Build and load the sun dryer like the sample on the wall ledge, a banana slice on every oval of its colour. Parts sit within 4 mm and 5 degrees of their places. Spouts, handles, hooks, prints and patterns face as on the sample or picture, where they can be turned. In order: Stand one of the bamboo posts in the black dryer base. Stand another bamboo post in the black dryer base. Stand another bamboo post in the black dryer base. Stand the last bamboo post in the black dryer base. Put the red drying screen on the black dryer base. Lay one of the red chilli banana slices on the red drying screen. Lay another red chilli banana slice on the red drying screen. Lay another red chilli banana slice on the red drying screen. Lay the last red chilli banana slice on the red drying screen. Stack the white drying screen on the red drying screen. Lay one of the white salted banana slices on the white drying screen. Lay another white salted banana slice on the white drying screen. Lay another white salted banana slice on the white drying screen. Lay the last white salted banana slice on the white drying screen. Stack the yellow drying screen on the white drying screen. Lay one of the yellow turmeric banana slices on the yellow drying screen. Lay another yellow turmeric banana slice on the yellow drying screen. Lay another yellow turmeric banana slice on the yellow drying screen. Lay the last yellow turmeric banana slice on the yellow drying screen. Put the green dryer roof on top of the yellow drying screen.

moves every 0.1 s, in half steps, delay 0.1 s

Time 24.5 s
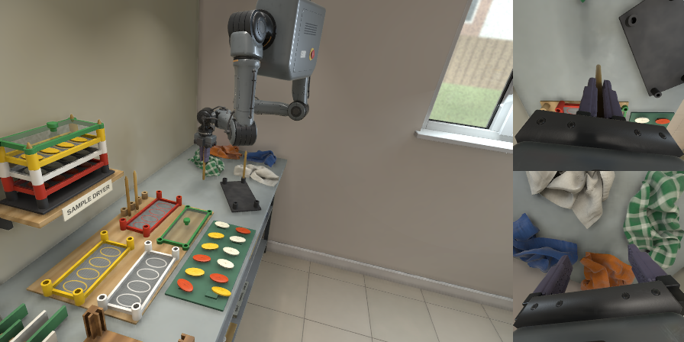C525 R487650660500600500411500455094e562588617 L460651576500600500589500455011e496588502

L581504565500516500500
L574506560500516500500
L567506552501514497500
L550510537501508497500
L526514522500504500500
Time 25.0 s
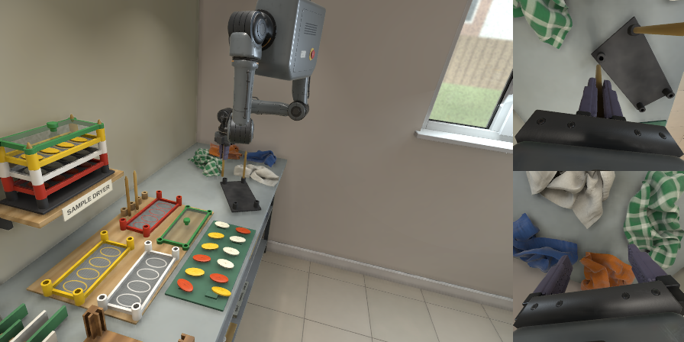C525 R487649660500600500411500455094e562588617 L476653589500600500584500445011e495588510

L509510509
hold
hold
hold
L498506501502500499500
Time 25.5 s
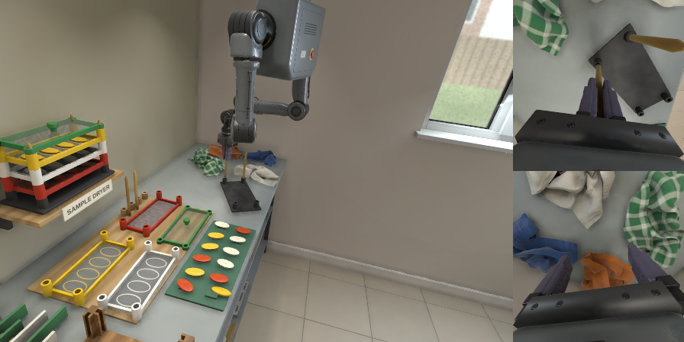C525 R487649660500600500411500455094e562588617 L477654590500600500583500445011e497588511

L497512499
L500516500
L498516501
L500518500
L500522500
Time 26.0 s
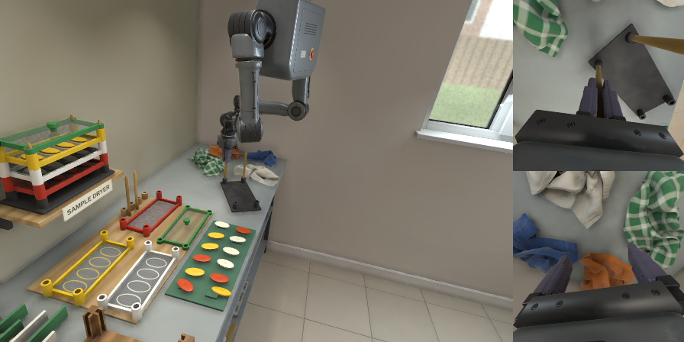C525 R487649660500600500411500455094e562588617 L477658590500600500583500445011e503588513

L501528497
L501532497
L501526497
hold
L501510497
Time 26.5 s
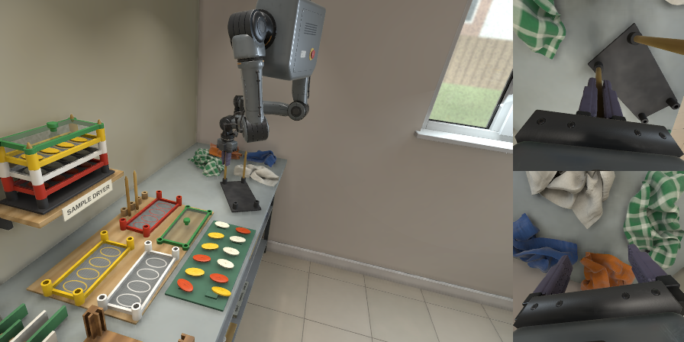C525 R487650660500600500411500455094e562588617 L477662590501600500583500445011e507587515

hold
L501512497
L501524497
L501534497
L501528497
L501520497
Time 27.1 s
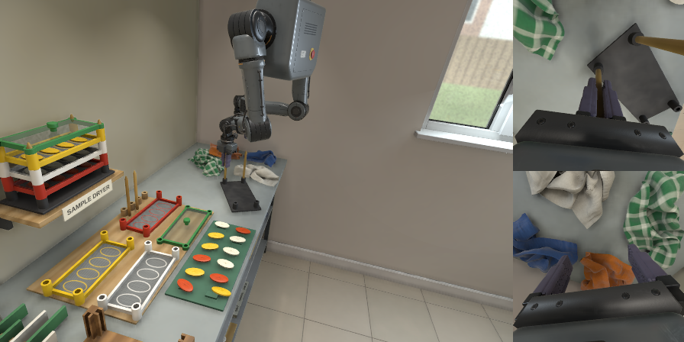C525 R487650660500600500411500455094e562587617 L477664590501600500584500445011e510586516

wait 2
L501510497
L501502497501500502526
L501500497
hold
L499500498
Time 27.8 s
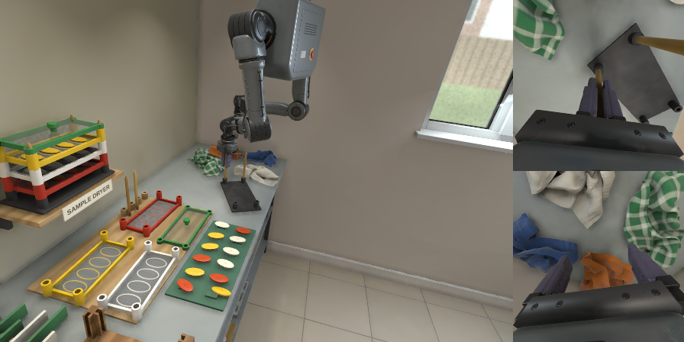C525 R487649660500600500411500455094e562588617 L477664590500600501584500445025e510587515

hold
hold
hold
hold
L488480482
L472460461
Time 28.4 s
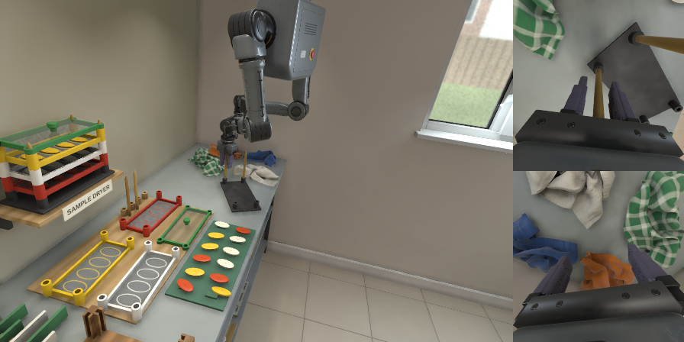C525 R487649660500600500411500455094e562588617 L476662588500600501583501445037e509587513

L451456440
L438460431499498498500
L426470431
L419480430500498500496
L416484429500498500500
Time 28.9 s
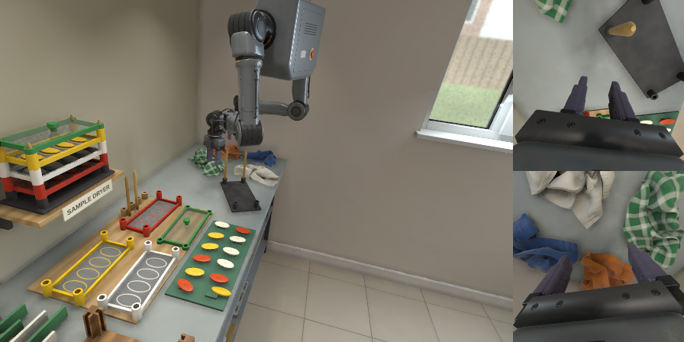C525 R487649660500600500411500455094e562588617 L458653570500600501584500446037e503587500

L416484429500498500500
L415482432500498500500
L417482431
L419484430498498501500
L417484431498496501500
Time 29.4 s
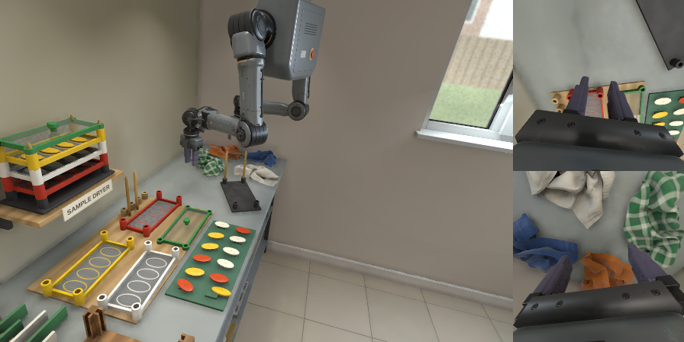C525 R487649660500600500411500455094e562588617 L435648551501600501585500448033e504587500

L417482431
L416482429500498500500
L416484429498496501500
L417484431
L417482431498496501500
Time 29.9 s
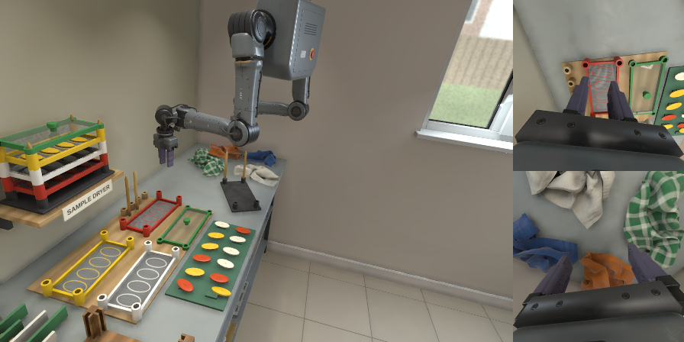C525 R487649660500600500411500455094e562588617 L412643532501600501587500450033e494588505

L420484432
L424490435498498501500
L432498441498498501500
L449502457
L468504474
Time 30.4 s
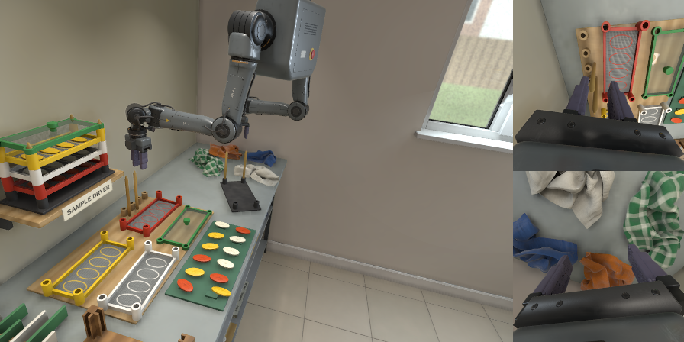C525 R487649660500600500411500455094e562588617 L393641515501600500588500452033e479587509

L484502488
hold
hold
hold
L502526499
L501552497
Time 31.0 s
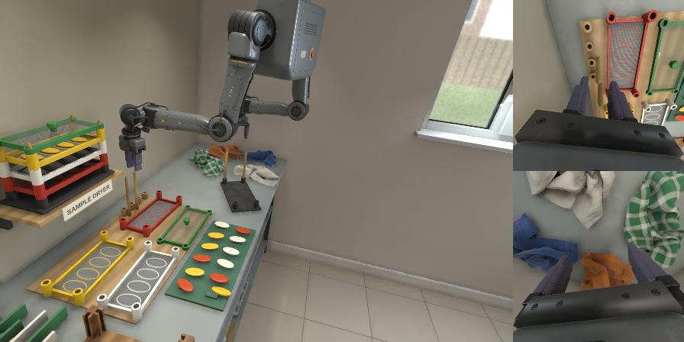C525 R487650660500600500411500455094e562588617 L391643513500600500588500452033e478587510

L500568500
L498572501
L500564500
L500552500
L500538500
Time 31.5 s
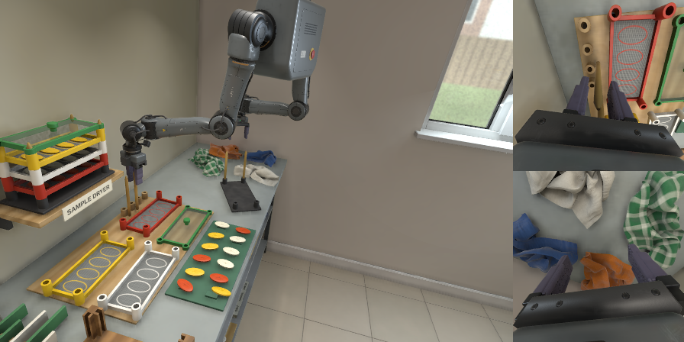C525 R487649660500600500411500455094e562588617 L391660513501600500588499452033e476587520

L501528502
L500516500
hold
hold
L500498500500500500466
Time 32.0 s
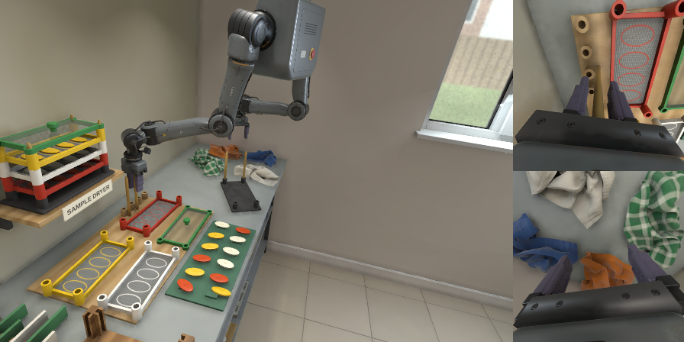C525 R487649660500600500411500455094e562588617 L391665514500600500588500452033e475586522

hold
L500500500
hold
hold
hold
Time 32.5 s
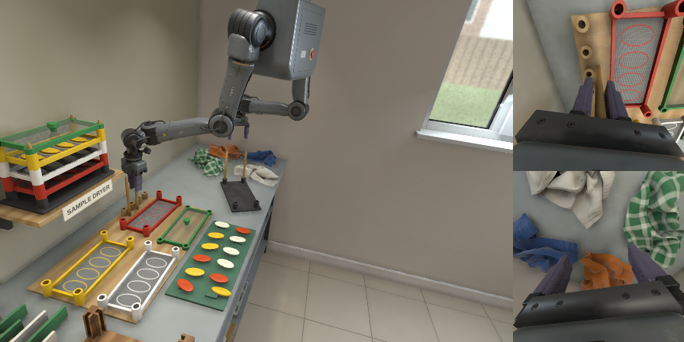C525 R487649660500600500411500455094e562588617 L391665514500600500588500452012e475586522

hold
hold
L500470500
L501438502
L505424513500502500500
L514428531500504500500
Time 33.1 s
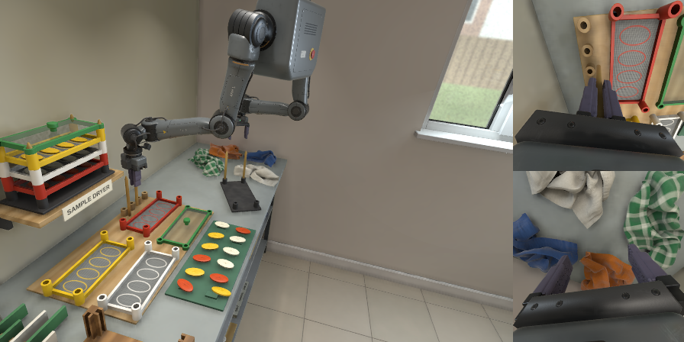C525 R487649660500600500411500455094e562588617 L391656514500600500588500452011e478587517

L540456553502508499500
L569488565502512499500
L591504555500514500500
L603506535500516500500
L605504521501514497500
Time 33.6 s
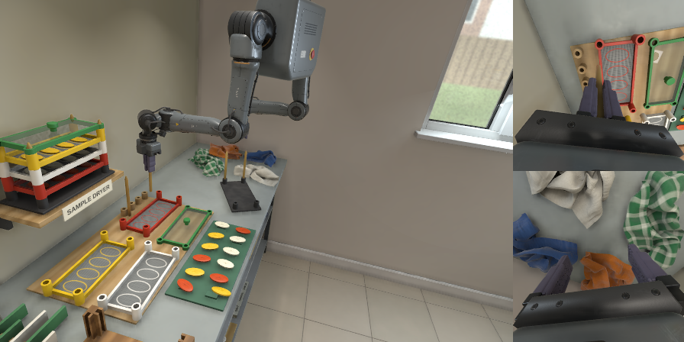C525 R487649660500600500411500455094e562588617 L408648528499600500582501443011e495588509

L607504517501514497500
L606504515500514500500
L607504513500514500500
L606504511500512500500
L606504511500512500500
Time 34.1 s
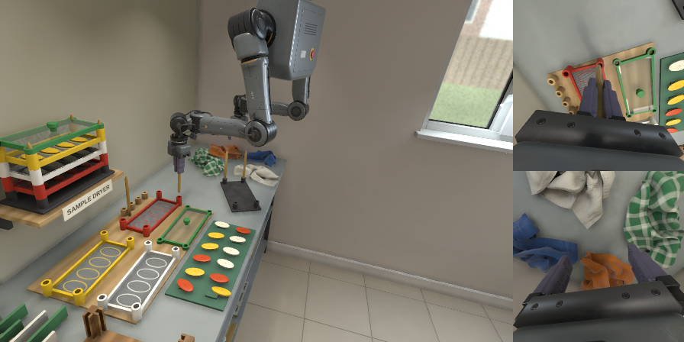C525 R487650660500600500411500455094e562588617 L437649532500600500574500433011e520583500

L606504511500514500500
L605504509500514500500
L608504510501514497500
L608504510501514497500
L606504511500514500500
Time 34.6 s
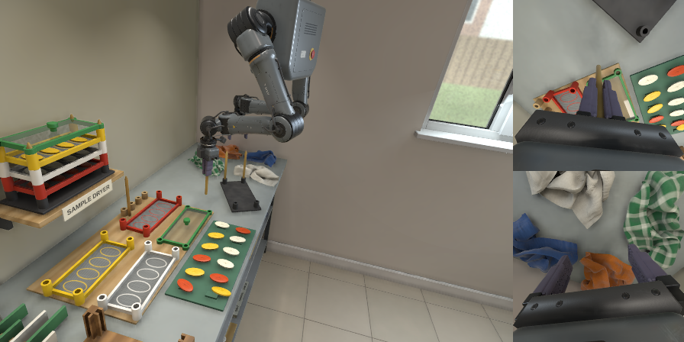C525 R487650660500600500411500455094e562588617 L467650535500600500565500424011e539571490

L606502511500514500500e539452454
L608504510500512500500e532454458
L606504511500512500500e534454470
L607504513500514500500
L604502512500514500500
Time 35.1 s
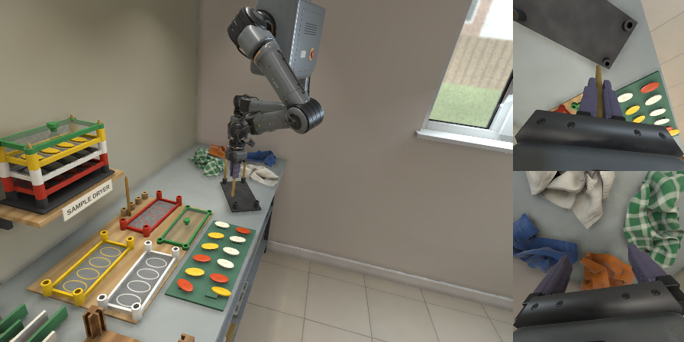C525 R487649660500600500411500455094e562587617 L500651538500600500553500415011e548558480

L598504508500514500500e521466484
L585506511501512497500e495488471
L558512507501508497500e473508467
L530516502e468514474
L513512500500502500500e481510485
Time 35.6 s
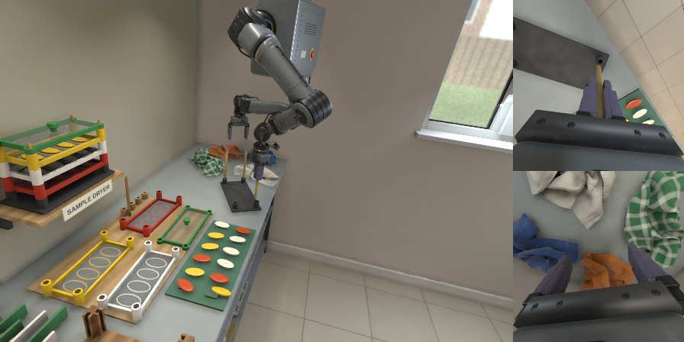C525 R487649660500600500411500455094e562587617 L519654540500600500545500411011e547555473

hold
hold
hold
L498504501
L499510503
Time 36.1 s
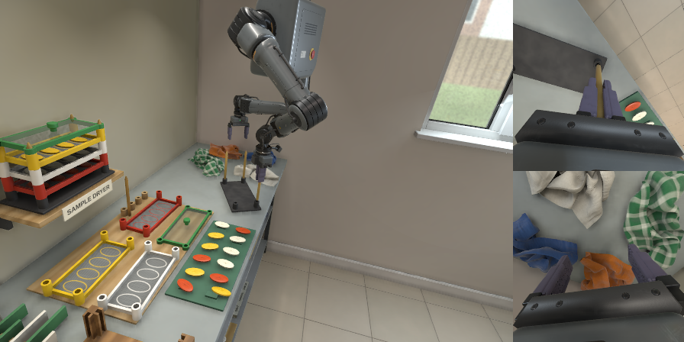C525 R487650660500600500411500455094e562588617 L520655540500600500545500411011e546556473

L499514503
L500518500
L500520500
L500522500
L500526500
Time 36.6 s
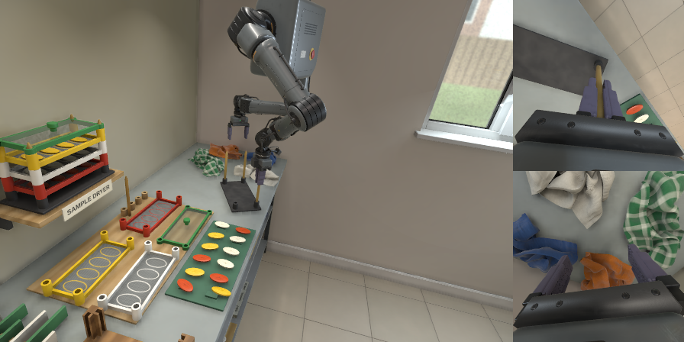C525 R487650660500600500411500455094e562588617 L519659540500600500545500411011e545557474

L500528500
L500522500
hold
hold
hold
L500518500
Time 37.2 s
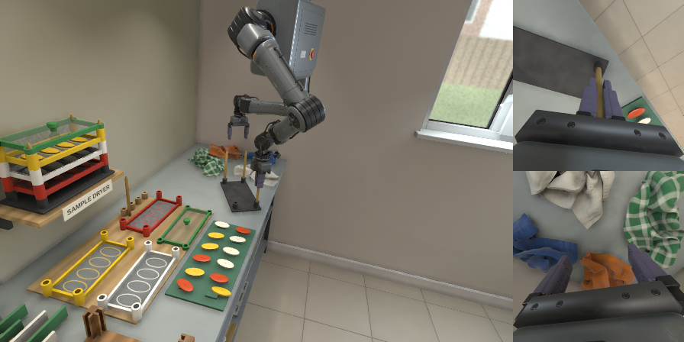C525 R487650660500600500411500455094e562588617 L519662540500600500545500411011e545558475

L500530500
L500524500
hold
hold
L500508500
L500502500500500500527
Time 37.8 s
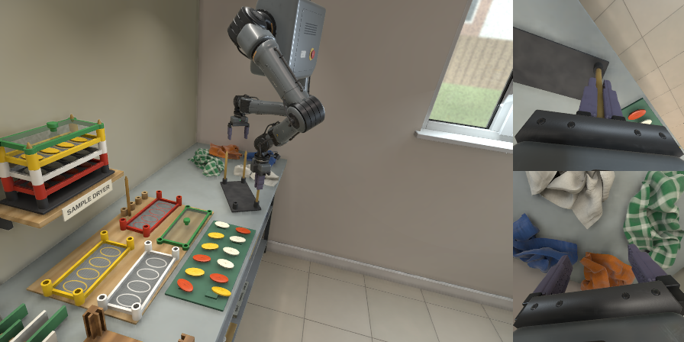C525 R487650660500600500411500455094e562588617 L519664540500600500545500411011e545559475

hold
L500500500
hold
hold
hold
